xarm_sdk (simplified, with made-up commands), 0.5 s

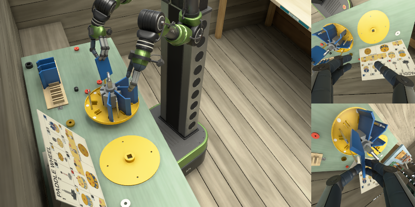R 381 -29 275, 33 53 -78, -34 84 42, 1, tips 0 -9 145, 12 8 146, -12 9 146. L 445 300 391, 26 -23 -94, 64 77 0, 52, tips 0 35 145, 12 -34 146, -12 -34 147. Base. Camera 978 1082 1230, -45 -54 -71, -77 64 -1
right.set_servo_cartesian([380.8, -29.4, 275.3, 151.6, 27.4, -171.6])
right.set_gripper_position(6)
right.move_thumb(0.0, -9.4, 144.6)
right.move_index(11.5, 8.4, 146.4)
right.move_middle(-11.5, 8.7, 146.2)
left.set_servo_cartesian([445.0, 300.1, 391.4, -179.9, 20.3, 140.0])
left.set_gripper_position(352)
left.move_thumb(0.0, 35.0, 145.4)
left.move_index(11.5, -34.3, 146.0)
left.move_middle(-11.5, -34.3, 146.8)
base.move(0.0, 0.0, 0.0)

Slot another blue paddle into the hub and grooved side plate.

right.set_servo_cartesian([356.6, 6.7, 263.7, 172.3, 22.2, -130.7])
right.set_gripper_position(2)
right.move_thumb(0.0, 10.7, 133.5)
right.move_index(11.5, -10.4, 136.6)
right.move_middle(-11.5, -8.5, 138.0)
left.set_servo_cartesian([445.1, 300.2, 391.4, -179.8, 20.4, 140.0])
left.set_gripper_position(354)
left.move_thumb(0.0, 34.6, 145.6)
left.move_index(11.5, -34.7, 146.1)
left.move_middle(-11.5, -34.1, 146.8)
base.move(0.0, 0.1, 0.0)
